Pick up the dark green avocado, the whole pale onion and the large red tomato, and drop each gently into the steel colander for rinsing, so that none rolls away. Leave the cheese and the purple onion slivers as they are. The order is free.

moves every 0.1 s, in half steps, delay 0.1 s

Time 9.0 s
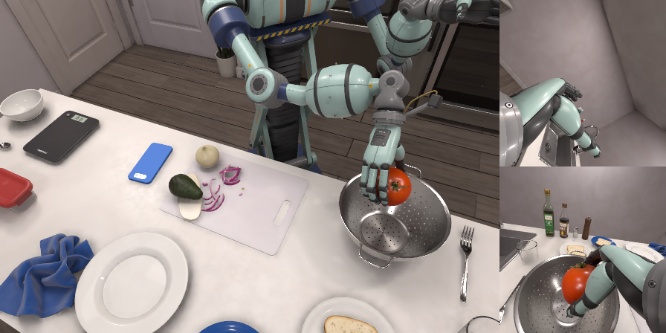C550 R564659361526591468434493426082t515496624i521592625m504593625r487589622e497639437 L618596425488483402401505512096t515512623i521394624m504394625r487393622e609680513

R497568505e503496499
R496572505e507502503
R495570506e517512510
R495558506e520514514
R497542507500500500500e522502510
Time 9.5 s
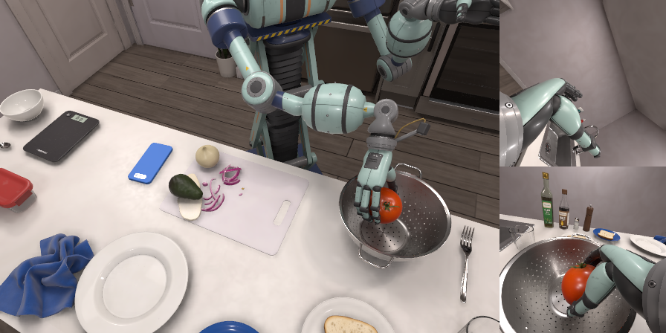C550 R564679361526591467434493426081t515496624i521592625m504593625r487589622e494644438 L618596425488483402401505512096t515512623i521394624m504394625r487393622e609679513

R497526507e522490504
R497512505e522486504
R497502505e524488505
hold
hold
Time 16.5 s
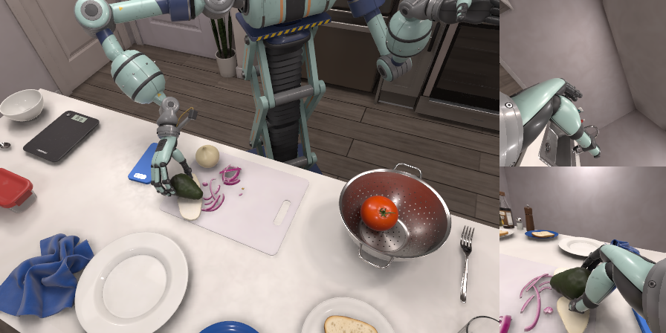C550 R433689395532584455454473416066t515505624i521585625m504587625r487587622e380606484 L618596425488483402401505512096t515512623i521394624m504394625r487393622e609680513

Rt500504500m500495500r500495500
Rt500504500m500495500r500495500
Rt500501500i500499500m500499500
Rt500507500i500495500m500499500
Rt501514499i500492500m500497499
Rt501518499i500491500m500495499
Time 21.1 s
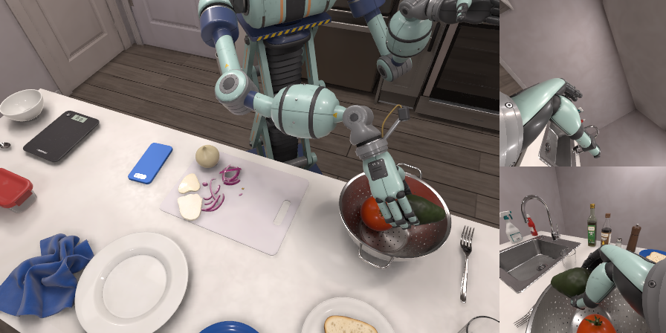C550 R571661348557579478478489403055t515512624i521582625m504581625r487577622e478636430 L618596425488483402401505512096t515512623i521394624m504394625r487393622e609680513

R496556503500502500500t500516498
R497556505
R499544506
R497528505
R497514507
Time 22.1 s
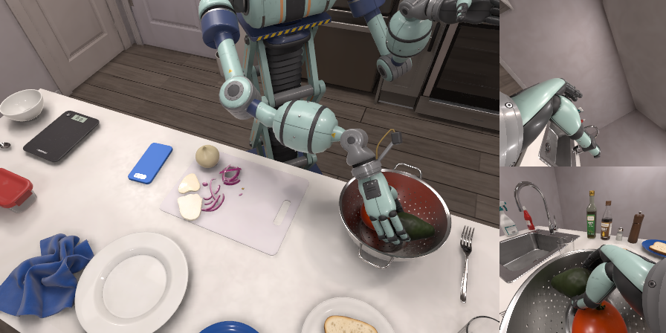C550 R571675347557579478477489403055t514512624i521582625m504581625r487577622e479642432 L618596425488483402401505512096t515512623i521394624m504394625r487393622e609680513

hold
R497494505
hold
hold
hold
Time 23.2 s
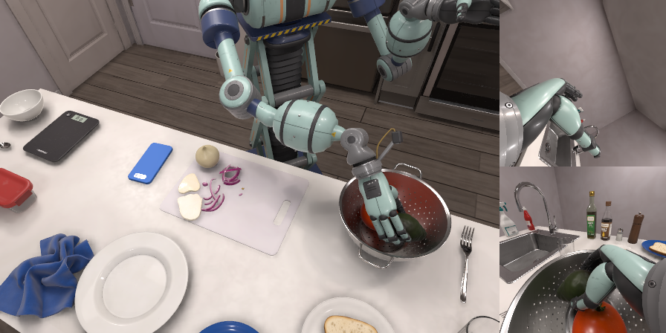C550 R571674347557579478477489403058t514510624i521583625m504583625r487578622e479642432 L618596425488483402401505512096t515512623i521394624m504394625r487393622e609680513

R474450516t500495500i500505500m500505500r500505500
R457434524499498502500t500492500i500508500m500508500r500512500e465476485
R438434537499496502500t501490500i500510500m500510500r500515500
R423444545t501490500i500511500m500511500r500514500
R413458551499496502500t501489500i500511500m500511500r500512500
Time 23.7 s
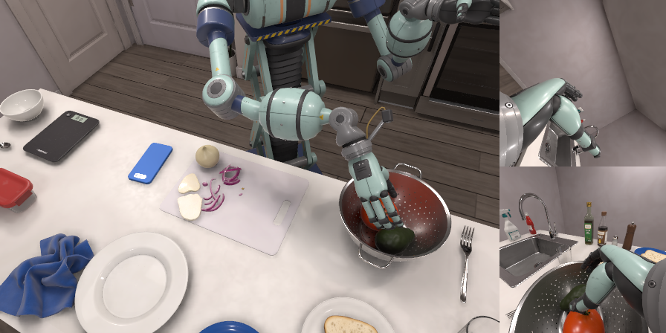C550 R560659353557579478479488403077t515501624i521593626m504592626r487592622e461639429 L618596425488483402401505512096t515512623i521394624m504394625r487393622e609680513

R410468554499494502500t500490499m500511500r500511500
R407478555499494502500t500492499i500507499m500509500r500508500e410494512
R407486555501492503500r500505500
R406490557501492503500
R405496559499494502500
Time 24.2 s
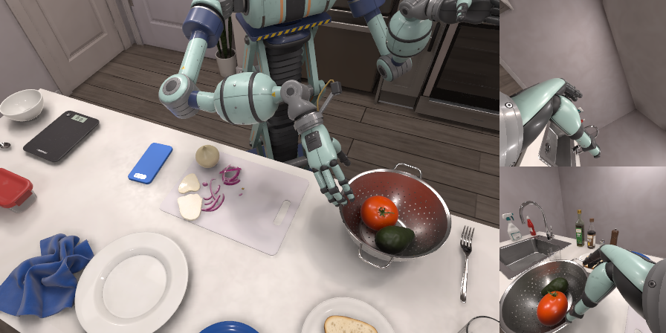C550 R535652367557580480484486402096t515489623i521604625m504606626r487606622e432638435 L618596425487483402401505512096t515512623i521394624m504394625r487393622e609680513

R405500559499494502500
R405504559501494503500
R406504557499492502500e413476551
R406508557499492502500e414468559
R403510558499494502500
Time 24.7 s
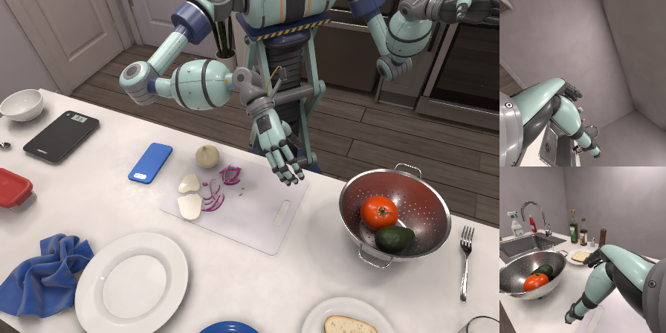C550 R509653383556580481491484402096t515488623i521604625m504607626r487607622e404631451 L618596425488483402401505512096t515512623i521394624m504394625r487393622e609680513

R405510559499494502500
R406514557500494500500
R406516557500494500500
R408518558499494502500
R406520557499494502500
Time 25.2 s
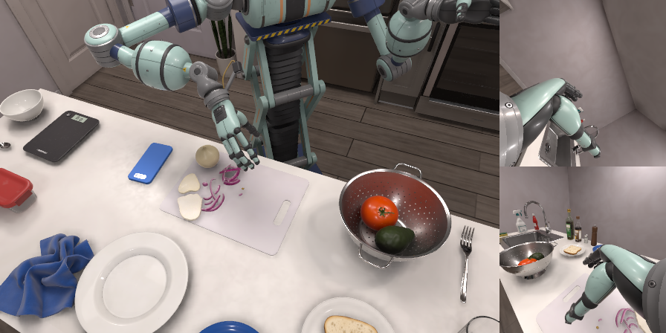C550 R484657398557581484496483402096t515488623i521604625m504607626r487607622e383611477 L618596425488483402401505512096t515512623i521394624m504394625r487393622e609680513

R409522556499494502500
R408524558499496502500e484446570
R410526559499496502500
R410530559499496502500
R410536559499496502500
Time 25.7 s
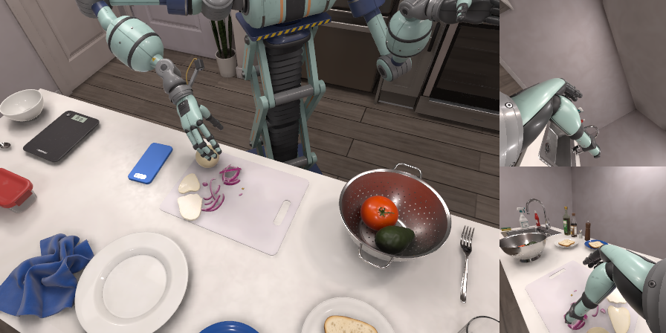C550 R459663413556582485501481402096t515488623i521604625m504607626r487607622e378594504 L618596425488483402401505512096t515512623i521394624m504394625r487393622e609680513

R416538555
R434536544502498501500
R456532532
R478522518
R492512507
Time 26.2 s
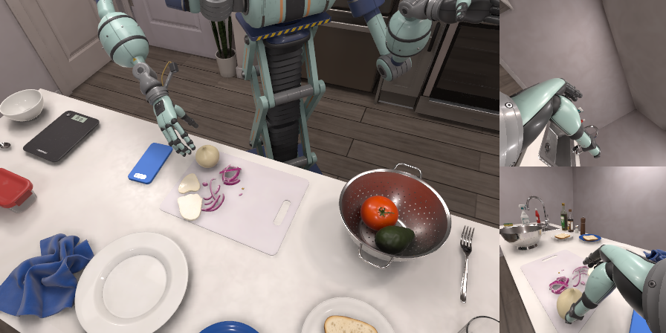C550 R441672424556582486503481402096t515488623i521604625m504607626r487607622e377597519 L618596426488483402401505512096t515512623i521394624m504394625r487393622e609680513

R498506504
hold
hold
hold
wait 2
R498502504
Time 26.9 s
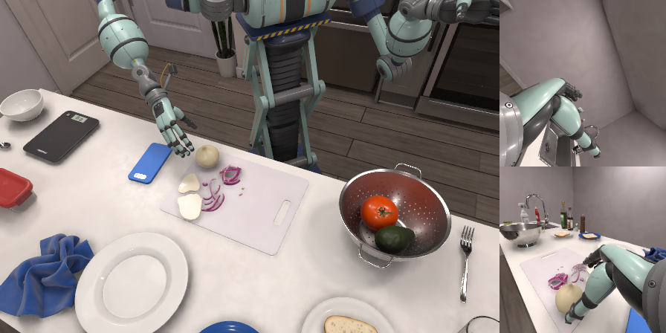C550 R441674425556582486503481402096t515488623i521604625m504607626r487607622e377597518 L618596425488483402401505512096t515512623i521394624m504394625r487393622e609680513

hold
hold
hold
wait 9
R503516504t500507502i500498501m500498500r500499500
R510534503t500510502i500495501m500495500r500495500
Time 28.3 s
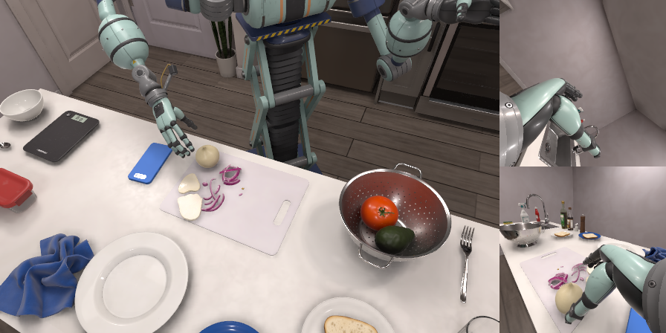C550 R441674425556582486503481402096t515488623i521604625m504607626r487607622e377599518 L618596425488483402401505512096t515512623i521394624m504394625r487393622e609680513

R521548501t500509501
R529558499t500505500i500495500m500496500
R529552496499500502500t500503500i500496500m500496500r500496499
R524540496t500504500m500496500
R518528500t500505500i500496500m500496500r500496500
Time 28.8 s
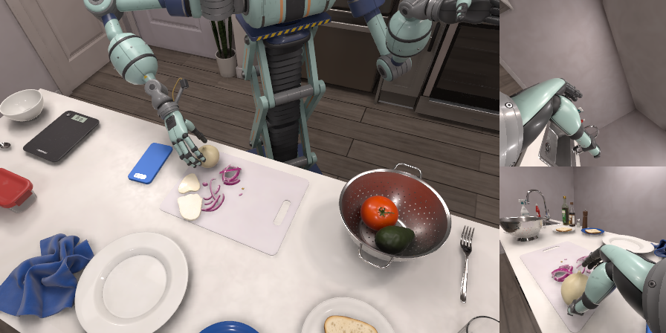C550 R448688423555582486503481402084t515499625i521596626m504600626r487600622e376614513 L618596425488483402401505512096t515512623i521394624m504394625r487393622e609680513

R508516502m500496500r500494500
R503506504t500504500i500497500m500496500
Rt499500500i500497500m500496500r500495500
Ri500497500m500495500r500495500
Rt500498500i500497500m500495500r500495500
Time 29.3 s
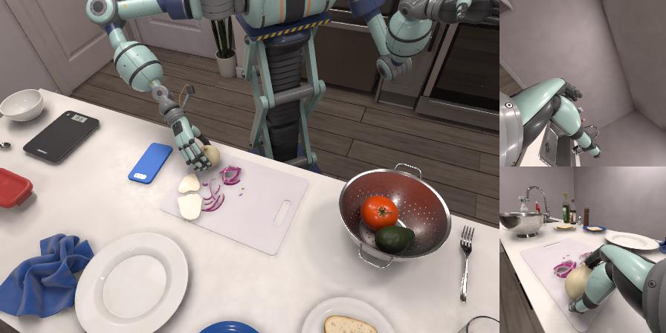C550 R450691423555582486503481402074t515504624i521592626m504594626r487593621e376617512 L618596425488483402401505512096t515512623i521394624m504394625r487393622e609680513

Ri500497500m500495500r500495500
Ri500497500m500495500r500495500
Ri500497500m500495500r500495500
Ri500496500m500500499r500495500
Rm500501500r500495500
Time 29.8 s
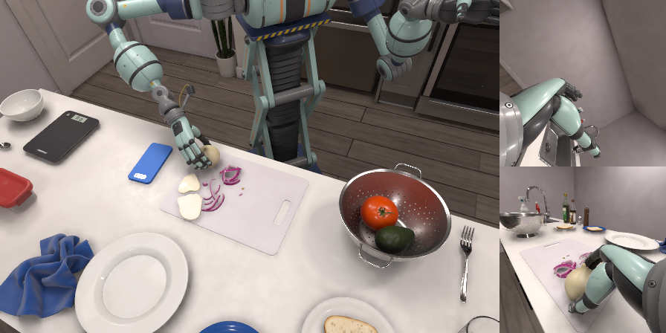C550 R450691423555582486503481402070t515502624i521587626m504587626r487584621e376617512 L618596425488483402401505512096t515512623i521394624m504394625r487393622e609680513

Ri500496500r500495500
Rt500501500i500501500m500499500r500499500
Rt500508501i500498500m500497500
Rt500516500i500494499m500495499
Rt500519500i500491500m500495500r500498500
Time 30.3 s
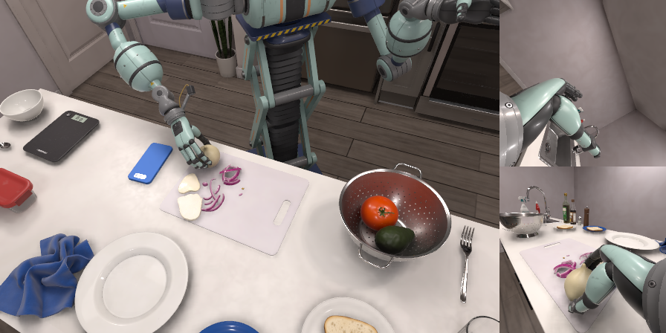C550 R450691423555582486503481402067t515504625i521584626m504587625r487582622e376617512 L618596425488483402401505512096t515512623i521394624m504394625r487393622e609680513

Rt500517500r500497500
Rt500517499i500490499m500493499
Rr501496500
R497498501
R501490498
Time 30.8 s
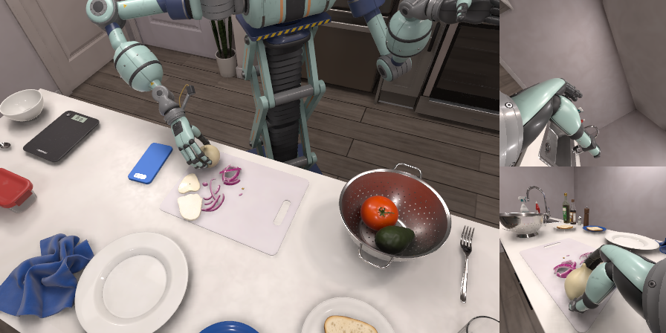C550 R450691423555582486503481402065t515504625i521583625m504586625r487581622e376617512 L618596425488483402401505512096t515512623i521394624m504394625r487393622e609680513

R505480494
R514466485
R526452477
R545444466498500499500t501519499i499492500m501493500r500496499
R561442456
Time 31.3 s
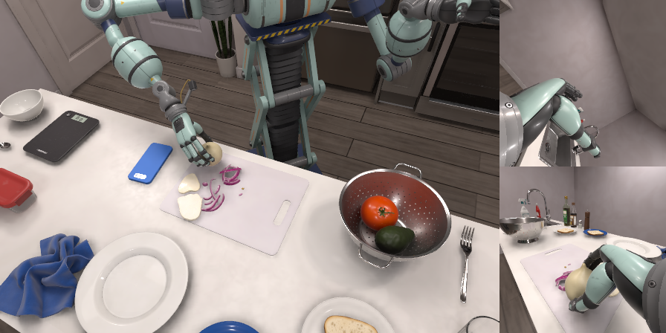C550 R457681417555582486503481402064t515505624i521582625m504586625r487581622e376611504 L618596425488483402401505512096t515512623i521394624m504394625r487393622e609680513

R574446453496498500500
R579450451496496500500
R583454451496496500500
R584460454496496500500
R586464455493496501500
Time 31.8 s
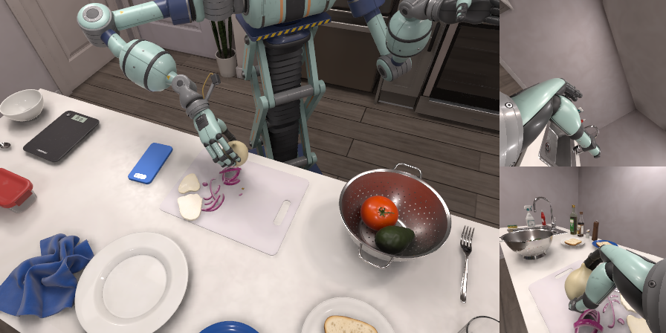C550 R477669404556582485506478403064t516505624i521582626m504586626r487581621e380612485 L618596425488483402401505512096t515512623i521394624m504394625r487393622e609680513

R589466454493496501500
R591468455494496499500
R591470455493496501500
R592472456493496501500e583506398
R592474456492496498500t499519499i499491499m500493499e587502407
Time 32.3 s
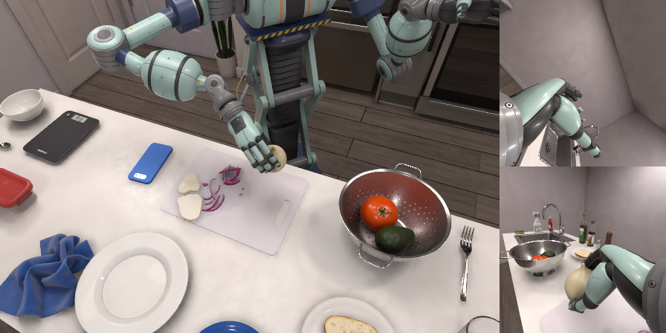C550 R505660389556581483510472404064t516505624i521582626m504586626r487581621e398616454 L618596425488483402401505512096t515512623i521394624m504394625r487393622e609679513

R592478457492496498500e592504415
R592478457493496501500e595500422
R592480457493496501500
R593482458493496501500
R595482459494496499500
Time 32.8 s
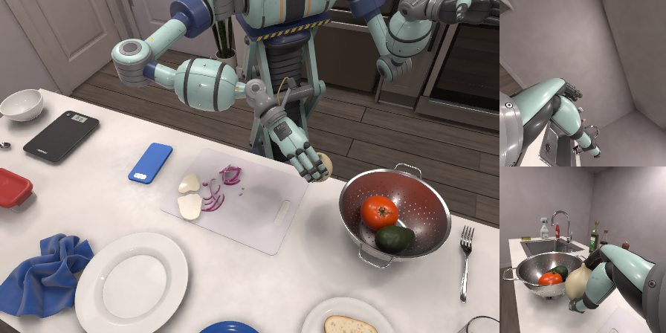C550 R531655376556580480515467407064t515505624i521582625m504585626r487581621e420615436 L618596425488483402401505512096t515512623i521394624m504394625r487393622e609680513

R595486459494496499500e610498451
R595488459493496501500
R595486459493496501500
R596492462494498499500
R596496462494498499500e621506483
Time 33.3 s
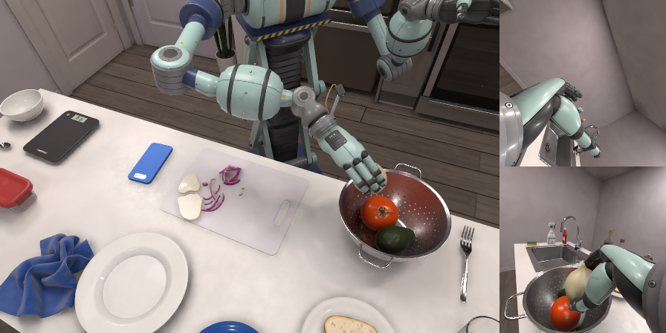C550 R559652364557579479518462409064t515505624i521582625m504585626r487581621e447615426 L618596425488483402401505512096t515512623i521394624m504394625r487393622e609680513

R594502465496498500500e627506490
R590504470e627510499
R566516483498500499500e601518507
R538514494
R512512503
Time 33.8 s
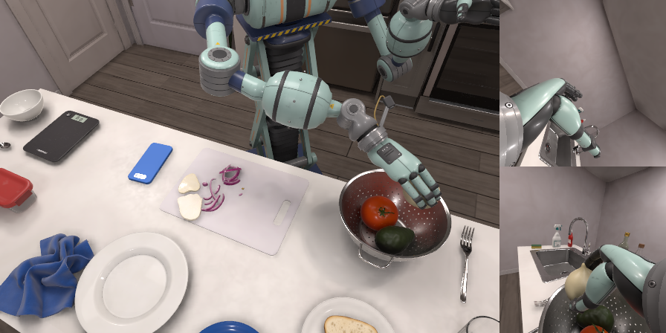C550 R581654356557579478520461410064t515505624i521582625m504585626r487581621e471616425 L618596425488483402401505512096t515512623i521394624m504394625r487393622e609679513

R498510508
R495502506
R497500505
hold
hold
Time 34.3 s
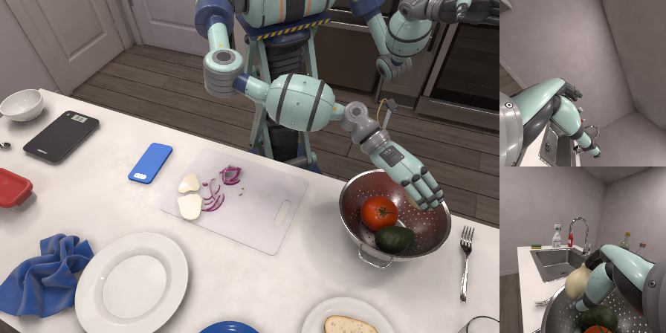C550 R581656356558579478519460410064t515505624i521582625m504585626r487581621e472618425 L618596425488483402401505512096t515512623i521394624m504394625r487393622e609679513

hold
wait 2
R497498507
hold
R497498507
hold
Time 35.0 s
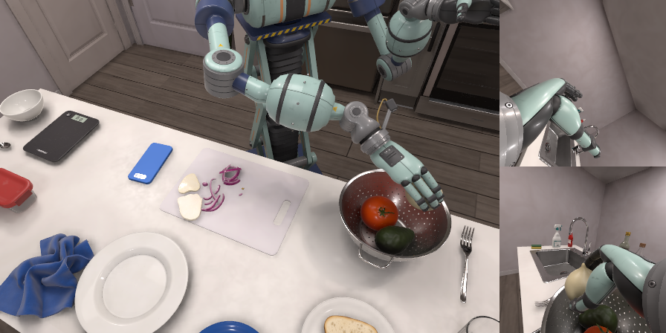C550 R581656356558579477519460410064t515505624i521582625m504585626r487581621e472618425 L618596425488483402401505512096t515512623i521394624m504394625r487393622e609679513

hold
R497514507
R497530507t498519499m501493499r502496500
R498550508
R498562508
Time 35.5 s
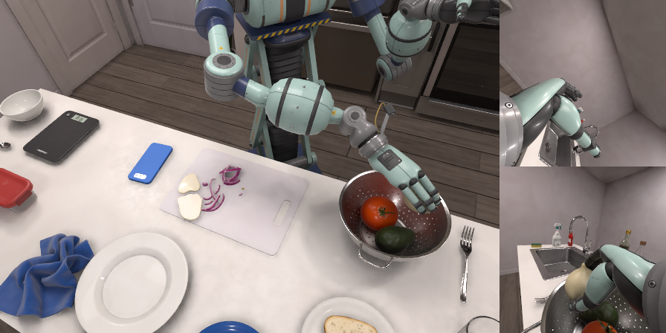C550 R580662357557579478519460410064t514505624i521582625m504586626r487581622e472622426 L618596425488483402401505512096t515512623i521394624m504394625r487393622e609679513

R498560508501500503500
R497548507e533528509
R497532507t501519499r501496499e530518508
R497518507
R497504505
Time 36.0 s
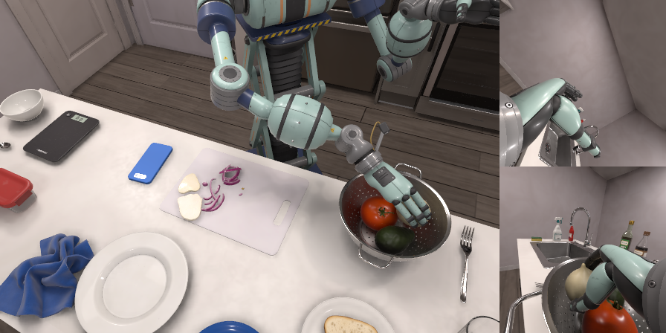C550 R580674357557579478520461410064t514505624i521582625m504585625r488581621e474629427 L618596425488483402401505512096t515512623i521394624m504394625r487393622e609680513

hold
hold
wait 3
R499498506
hold
hold
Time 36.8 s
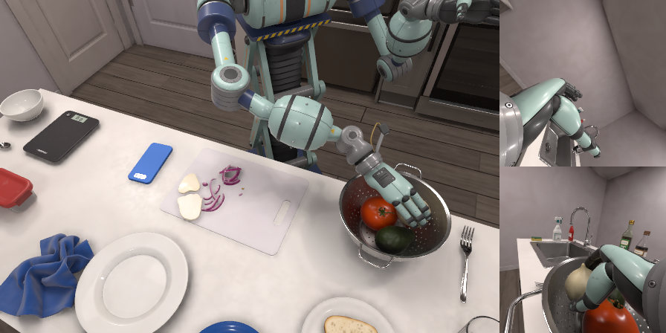C550 R581674357557579478520461410064t514505624i521582625m504585625r488581621e474629427 L618596425488483402401505512096t515512623i521394624m504394625r487393622e609680513

Rt502519499
hold
Rt501510500i499496500m500497499r500498500
Rt499500500i500499500m500500501r500501500
R497496505t499500500i500501500m500501500
Rt499500500m500501500r500501500
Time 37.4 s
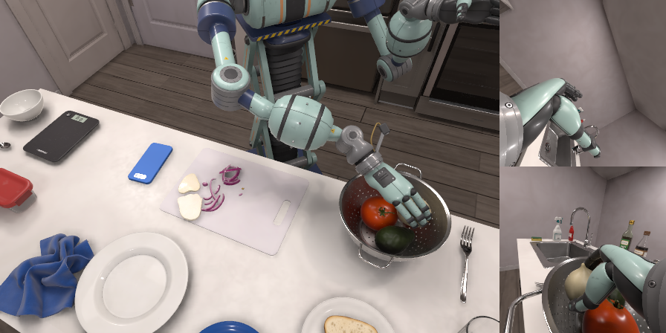C550 R581674357557579478520461410066t515503624i521582626m504586626r487581621e474629427 L618596425488483402401505512096t515512623i521394624m504394625r487393622e609680513

R497488507t499500500i500502500m500501500r500501500
R493480510500498500500t500499500i500502500m500502500r500502500
R486460515t500495500i500508500m500505500r500508500
R476438526501498503500t500493500i500512500m500508500r500513500
R466424539501496503500t500490500i500513500m500510500r500514500e467446491
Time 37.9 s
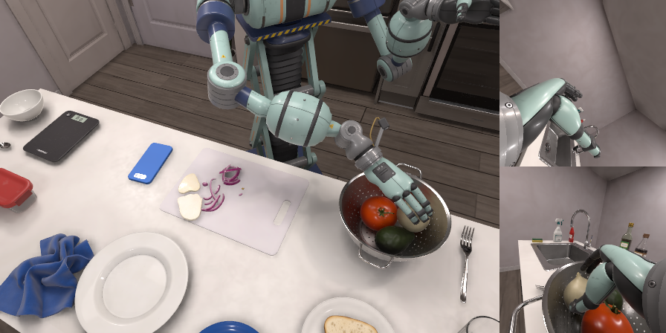C550 R579667358557579478520461410073t515501624i521588626m504590626r487587621e469624426 L618596425488483402401505512096t515512623i521394624m504394625r487393622e609680513

R457420553501494503500t500490499m500511499r500511500e455442492
R452422563503494504500t501492498i500508499m500511499r500509500e446446496
R451432570503492504500i500508499m500508500r500507500e448454502 Le499500493
R454438564503494504500r500506500
R459446558503496504500t500499500r500504500
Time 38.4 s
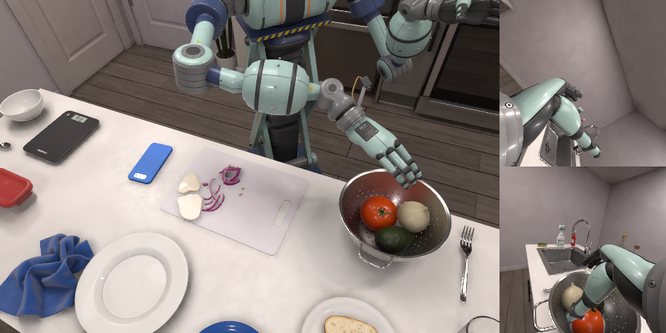C550 R568648372556581481525461411096t515489623i521603625m504605625r487603622e453612425 L618597425488483402401505512096t515512623i521394624m504394625r487393622e609680513

R468468547
R481476531
R489488519
hold
hold
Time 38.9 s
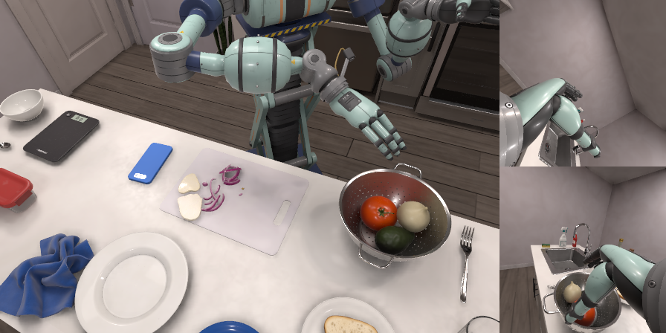C550 R561639382555582483527463411096t515488623i521606624m504606626r487607622e444606427 L618596425488483402401505512096t515512623i521394624m504394625r487393622e609680513

hold
hold
hold
hold
hold
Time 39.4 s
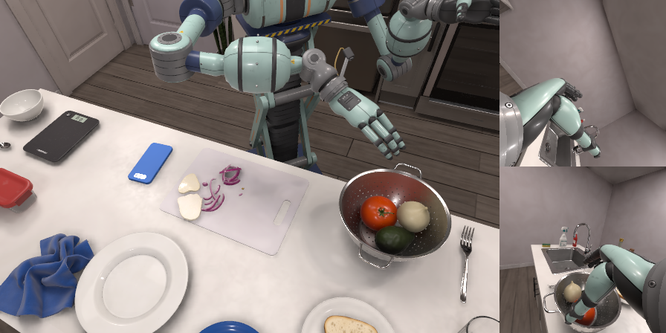C550 R561639382555582483528463411096t515488623i521606624m504606626r487607622e444606427 L618596425488483402401505512096t515512623i521394624m504394625r487393622e609680513

hold
hold
hold
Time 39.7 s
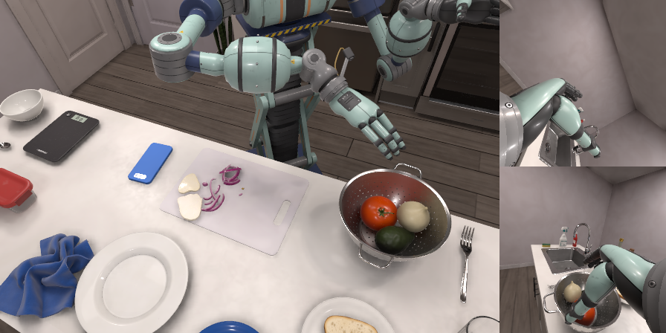C550 R561639382555582483528463411096t515488623i521606624m504606626r487607622e444606427 L618596425488483402401505512096t515512623i521394624m504394625r487393622e609680513

hold
hold
hold
hold
hold
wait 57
done
